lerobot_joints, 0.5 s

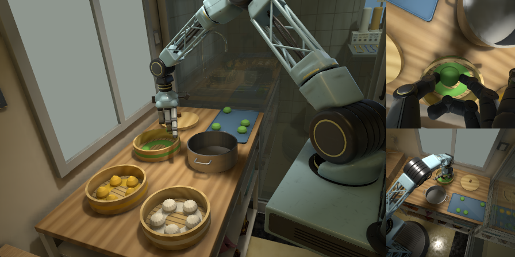R joints 30 45 28 90 -23 52 -121, 779 -140 117, -2 3 -100, -59 81 3, 41, tips 0 -35 177, 30 126 156, 0 28 179, -30 -25 119. Torso joints 486. Camera 11 672 654, 55 -70 -45, -81 -58 -8
{"j1.pos": 30.2, "j2.pos": 45.2, "j3.pos": 27.9, "j4.pos": 89.7, "j5.pos": -23.1, "j6.pos": 52.2, "j7.pos": -120.6, "grip.pos": 27, "thumb_x.pos": 0.0, "thumb_y.pos": -35.5, "thumb_z.pos": 176.5, "index_x.pos": 30.3, "index_y.pos": 125.9, "index_z.pos": 155.6, "middle_x.pos": 0.0, "middle_y.pos": 28.5, "middle_z.pos": 179.2, "ring_x.pos": -30.3, "ring_y.pos": -25.3, "ring_z.pos": 119.3, "t1.pos": 486.1}

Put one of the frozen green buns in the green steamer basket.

{"j1.pos": 29.1, "j2.pos": 46.5, "j3.pos": 28.3, "j4.pos": 89.9, "j5.pos": -24.2, "j6.pos": 51.3, "j7.pos": -122.0, "grip.pos": 17, "thumb_x.pos": 0.0, "thumb_y.pos": -29.3, "thumb_z.pos": 175.4, "index_x.pos": 30.3, "index_y.pos": 125.4, "index_z.pos": 155.8, "middle_x.pos": 0.0, "middle_y.pos": 20.2, "middle_z.pos": 177.1, "ring_x.pos": -30.3, "ring_y.pos": -25.2, "ring_z.pos": 119.2, "t1.pos": 486.2}
